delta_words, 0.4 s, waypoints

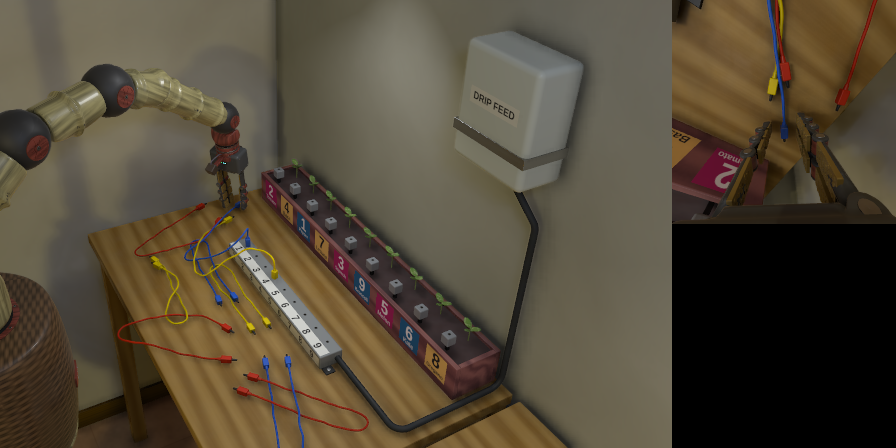R -248 1109 1758, 5 99 13, -91 0 42, 40. Base. Camera 1141, 2 56 83, 100 -3 0

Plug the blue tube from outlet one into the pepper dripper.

R left 1 down 11 tipaway 0 close 15 B500500500
